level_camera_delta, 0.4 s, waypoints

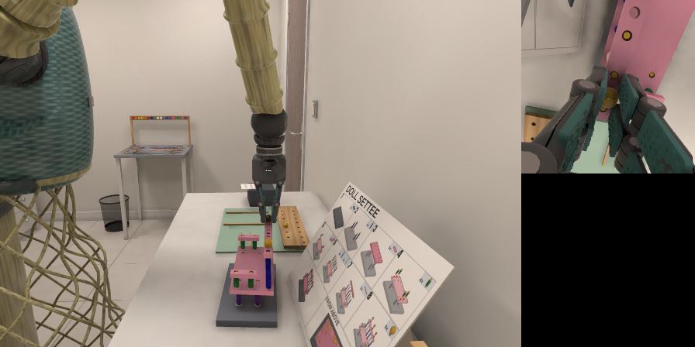R 21 308 805, 0 100 0, -100 0 3, 13. Base. Camera 493, 0 25 97, 100 0 0

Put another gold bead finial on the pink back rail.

R500500500500500500515 B500500500
